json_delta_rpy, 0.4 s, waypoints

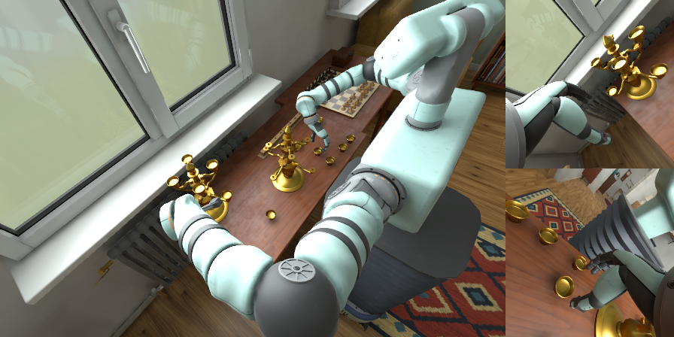R 365 -178 80, 1 7 -100, -97 25 1, 58, tips 12 4 104, 20 74 105, 5 74 105. L 414 475 314, 0 -1 -100, -100 0 0, 70, tips 12 2 105, 20 -80 105, 5 -80 105. Base. Camera 37 536 909, 46 -41 -79, -76 -64 -11

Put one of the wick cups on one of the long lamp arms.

{"right": {"position": {"x": 0.9, "y": -9.7, "z": -25.3}, "rotation": {"roll": -3.7, "pitch": 0.7, "yaw": 0.1}, "grip": 0.72, "thumb": {"thumb_x": 0.1, "thumb_y": -0.4, "thumb_z": 0.0}, "index": {"index_x": 0.0, "index_y": -0.3, "index_z": 0.0}, "middle": {"middle_x": 0.0, "middle_y": -0.3, "middle_z": 0.0}}, "left": {"position": {"x": -0.2, "y": -0.1, "z": 0.1}, "grip": 0.88, "thumb": {"thumb_x": 0.1, "thumb_y": 0.8, "thumb_z": 0.0}, "index": {"index_x": 0.0, "index_y": -0.2, "index_z": 0.0}, "middle": {"middle_x": 0.0, "middle_y": -0.2, "middle_z": 0.0}}, "base": {"forward": 0.1, "left": 0.0, "turn_left": 0.0}}
